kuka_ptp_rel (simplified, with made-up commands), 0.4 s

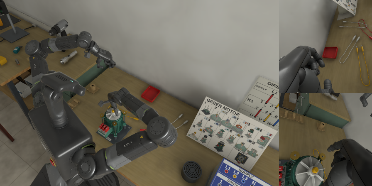R joints 130 25 -109 123 104 -37 21, 323 50 255, 0 0 -100, 26 97 0, 72, tips 15 -12 123, 15 105 123, 6 44 75, -10 40 66, -21 39 60. L joints 136 69 -104 114 107 -71 12, 420 253 351, 0 0 -100, -82 57 0, 18, tips 17 -24 106, 17 -70 108, 6 -44 74, -10 -40 66, -21 -39 60. Torso joints 263. Base. Camera -84 -583 1225, 46 48 -75, 76 -65 5

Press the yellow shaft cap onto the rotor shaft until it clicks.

R: PTP_REL {A1 -2.15, A2 8.34, A3 1.60, A4 -0.17, A5 4.57, A6 -4.77, A7 -10.20}
R: GRIP(48.1)
R: SET_thumb({thumb_x 0.1, thumb_y 17.3, thumb_z 1.3})
R: SET_index({index_x 0.1, index_y -18.3, index_z 2.2})
L: PTP_REL {A1 0.00, A2 -0.13, A3 0.00, A4 0.00, A5 -0.03, A6 0.02, A7 0.12}
L: GRIP(17.9)
